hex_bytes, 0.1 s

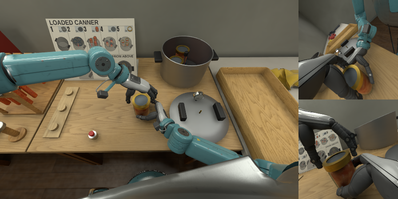R -33 489 282, -84 44 31, 34 0 94, 67, tips 15 8 124, 24 89 126, 6 90 125. L -35 418 284, -1 100 1, -100 -1 -10, 85, tips 15 3 124, 23 -97 125, 6 -96 125. Base. Camera 1321, 0 82 57, 100 0 0

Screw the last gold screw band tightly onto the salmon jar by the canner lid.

8008008008008008007508008008008008008008008008008078097FE7F981C6551CB800800800800800800800800800800800800
